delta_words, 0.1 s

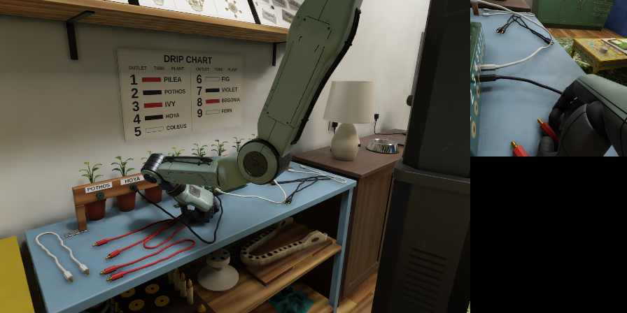R -118 482 915, -8 91 40, 100 7 5, 14, tips 22 33 129, 23 80 131, 8 52 90, -14 48 80. Base. Camera 1263, 0 28 96, 100 -1 0

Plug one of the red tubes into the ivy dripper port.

R down 4 away 1 tipaway 0t500500500i500500500m500500500r500500500 B500500500
